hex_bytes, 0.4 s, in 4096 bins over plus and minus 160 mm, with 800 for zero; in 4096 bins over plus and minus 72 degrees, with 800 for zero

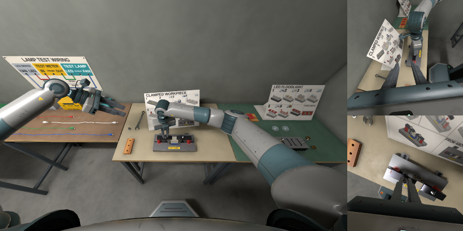R -54 674 420, 0 100 -1, 95 0 31, 16. L -273 447 432, 67 71 22, 31 0 -95, 42. Base. Head 0 48. Camera 793, 0 75 67, 100 0 0

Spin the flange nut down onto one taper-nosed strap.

7FC7F88017FA803D00FFF800800800800800800ACA800800800800800
